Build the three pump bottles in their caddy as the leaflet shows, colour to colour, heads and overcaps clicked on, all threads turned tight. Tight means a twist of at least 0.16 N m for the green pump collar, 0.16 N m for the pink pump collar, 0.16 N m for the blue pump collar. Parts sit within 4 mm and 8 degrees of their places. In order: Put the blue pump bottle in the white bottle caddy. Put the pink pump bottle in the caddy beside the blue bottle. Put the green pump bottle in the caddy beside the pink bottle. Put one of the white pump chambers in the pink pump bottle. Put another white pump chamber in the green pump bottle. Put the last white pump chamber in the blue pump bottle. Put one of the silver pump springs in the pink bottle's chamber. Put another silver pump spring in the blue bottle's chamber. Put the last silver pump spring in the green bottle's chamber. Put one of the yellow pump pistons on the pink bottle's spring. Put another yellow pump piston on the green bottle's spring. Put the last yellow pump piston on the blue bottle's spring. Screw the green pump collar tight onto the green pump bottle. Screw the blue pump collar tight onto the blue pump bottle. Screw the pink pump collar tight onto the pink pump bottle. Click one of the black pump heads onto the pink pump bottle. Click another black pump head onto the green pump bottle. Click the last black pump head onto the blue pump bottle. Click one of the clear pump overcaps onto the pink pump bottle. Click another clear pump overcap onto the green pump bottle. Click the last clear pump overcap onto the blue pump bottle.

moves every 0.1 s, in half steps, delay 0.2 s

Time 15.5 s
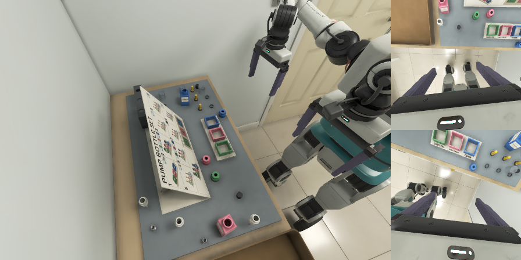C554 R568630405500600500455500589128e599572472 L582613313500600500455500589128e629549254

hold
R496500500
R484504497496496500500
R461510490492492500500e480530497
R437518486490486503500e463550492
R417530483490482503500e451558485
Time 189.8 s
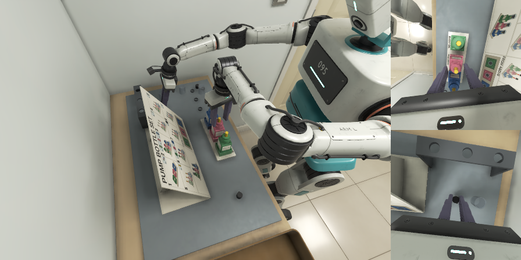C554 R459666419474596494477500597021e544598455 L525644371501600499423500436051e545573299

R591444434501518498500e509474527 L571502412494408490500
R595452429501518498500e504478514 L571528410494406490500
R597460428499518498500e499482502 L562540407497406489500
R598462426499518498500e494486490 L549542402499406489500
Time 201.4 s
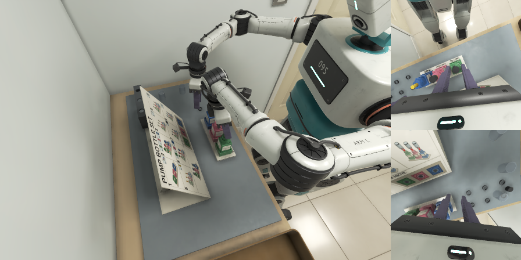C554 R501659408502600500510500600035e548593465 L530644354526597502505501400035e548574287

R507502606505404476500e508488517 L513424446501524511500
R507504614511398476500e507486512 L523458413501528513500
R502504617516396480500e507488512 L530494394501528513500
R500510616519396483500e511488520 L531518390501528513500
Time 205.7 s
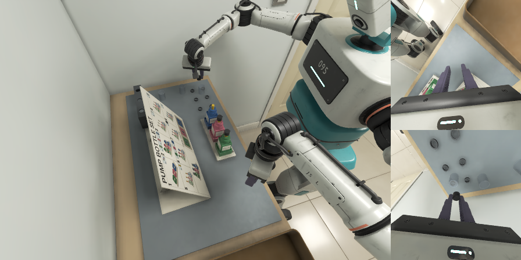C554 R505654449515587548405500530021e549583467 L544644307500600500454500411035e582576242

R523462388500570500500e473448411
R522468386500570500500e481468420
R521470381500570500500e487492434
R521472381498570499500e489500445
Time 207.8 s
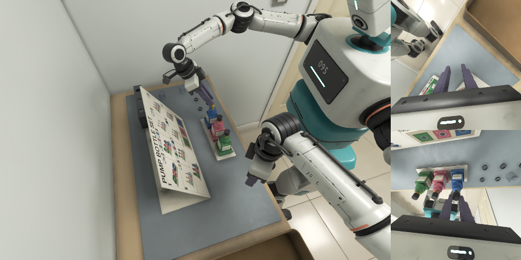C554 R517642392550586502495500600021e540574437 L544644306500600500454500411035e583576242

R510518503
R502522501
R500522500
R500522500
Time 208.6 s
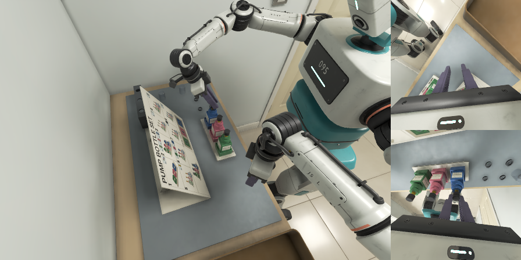C554 R520647392551586502496500600021e541576441 L544644306500600500454500411035e583576242

hold
hold
R499518502
R501504502499500502514
R501502502
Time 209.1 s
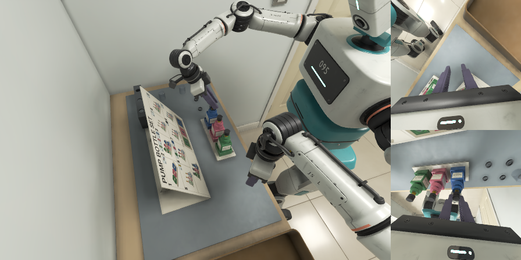C554 R520647392551586502496500600021e540577440 L544644306500600500454500411035e583577242

hold
hold
R498498499
R498480499
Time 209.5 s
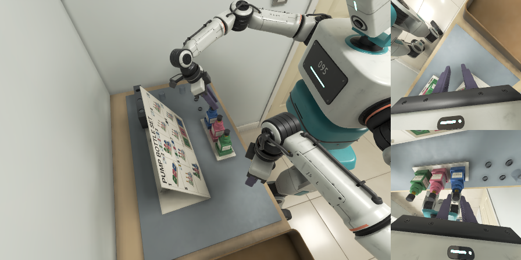C554 R521647392550587502496500600035e541576442 L544644306500600500454500411035e583577242

R495464503501502502521e504476501
R469464522501506513500e510466517
R439474541501512527500
R415498557500518535500
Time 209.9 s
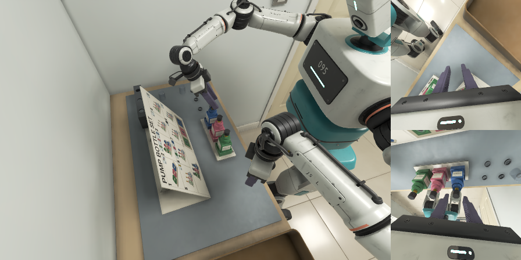C554 R519642393548588502497500600056e542572443 L544644306500600500454500411035e583576242

R405522565502520538500
R398534567505520541500e515496542
R398538567507520541500e515496535
R400538567507522541500
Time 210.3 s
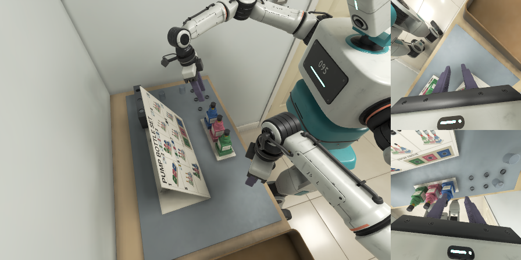C554 R498644407520598498513500599056e545569453 L544644307500600500454500411035e583576242

R401538570509522542500
R401538570511520543500
R401538570513520541500e502510509
R403540570514520539500
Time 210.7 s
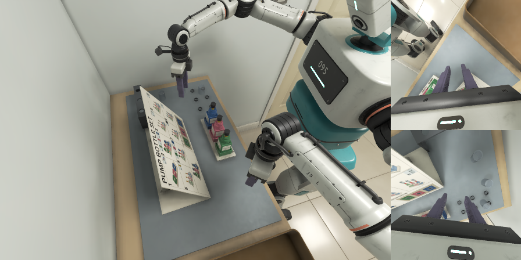C554 R476652422489599503528500596056e546571458 L544644307500600500454500411035e583577242

R406540567516520540500
R422542557515518535500
R437536545513514529500
R461530528509510519500
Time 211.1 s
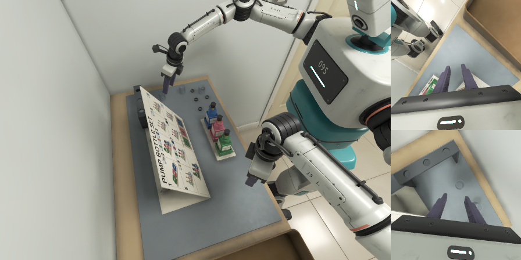C554 R458659435466593516541500591056e545576457 L544644307500600500454500411035e583576242

R480522513505506512500e499522498
R490512506502502507500e498518501
hold
hold
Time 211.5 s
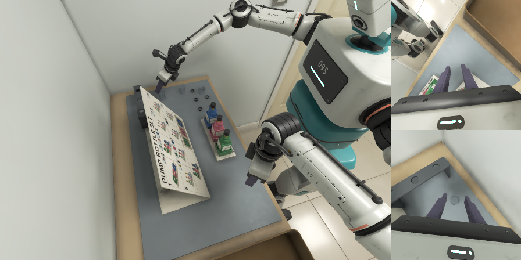C554 R450665441456587523547500588056e544581456 L544644306500600500454500411035e583577242

hold
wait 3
R501508498
R499520498
R499536498
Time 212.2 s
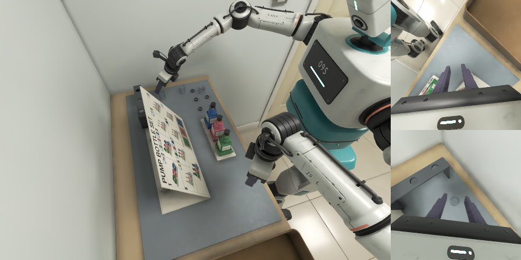C554 R450666441456587523547500588056e544582456 L544644307500600500454500411035e583576242

R498544499
R500536500
R500522500502502501473
R500510500
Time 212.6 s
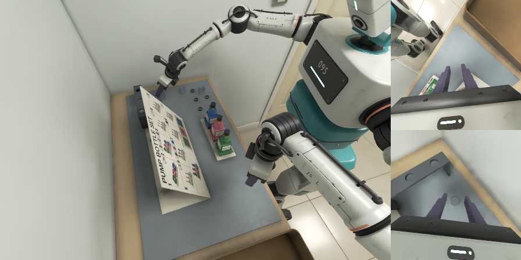C554 R450674441456587523547500588056e543587454 L544644307500600500454500411035e583576242

R500504500500500500500
R500500500
hold
hold
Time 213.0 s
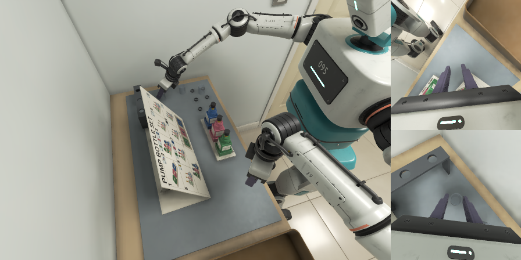C554 R450675441456586524547500588035e543588453 L544644306500600500454500411035e583576242

R500496500500500500493
R500478500500500500504
R505456495500498500500
R529438471500492500500e513444527
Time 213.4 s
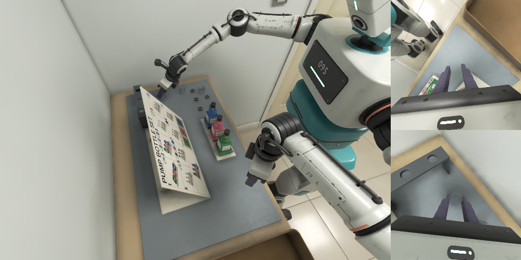C554 R450673441456586524547500588035e543586454 L544644307500600500454500411035e583576242

R557428445500486500500e519428535
R576430430501484498500e522432531
R582438423501484498500e523440523
R582446421501484498500e520450516
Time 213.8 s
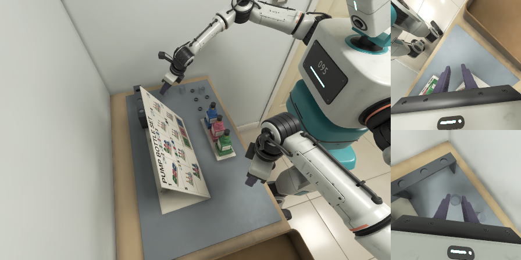C554 R461659430453586520539500592035e547573460 L544644306500600500454500411035e583576242

R585446420499482498500e517452507
R585446420499482498500
R585448418501484498500
R586450416501484498500
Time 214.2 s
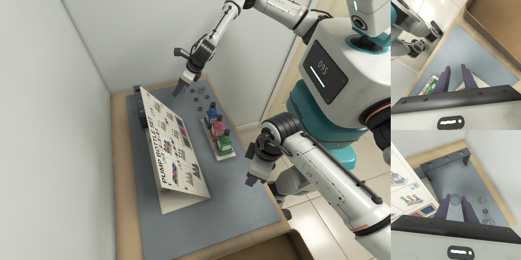C554 R479646413451586513526500596035e551562463 L544644307500600500454500411035e582576242

R586450416501482498500
R588452417501482498500e508458473
R588454417501482498500e506456462
R588460415501482498500e504460457
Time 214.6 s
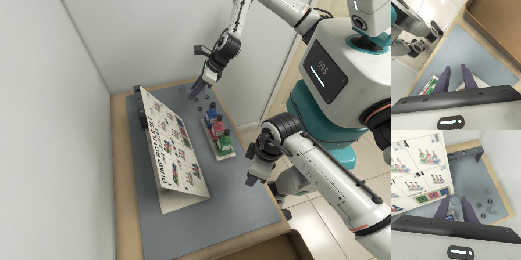C554 R500634393450586506512500599035e553554459 L544644307500600500454500411035e582577242

R588468417501484498500e499468452
R576490428499486498500e495480451
R560510442498488499500
R535520464498490499500
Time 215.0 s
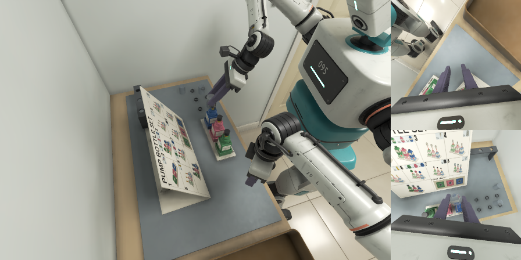C554 R518629377450586501501500600035e553546448 L544644306500600500454500411035e582576242

R515524483
R505516495501498498500
R502506499
hold
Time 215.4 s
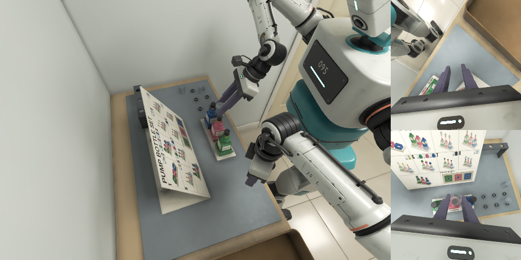C554 R522633373450587499497500600035e551547444 L544644307500600500454500411035e582576242

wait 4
R499502502
R499508502
R502518501
R502528501
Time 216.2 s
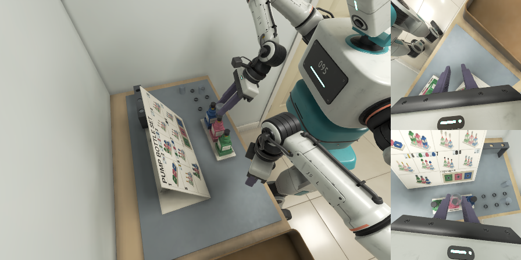C554 R522634373450587499497500600035e551548444 L544644307500600500454500411035e583576242

R500532500
R500532500
R500532500
R500534500e493512490
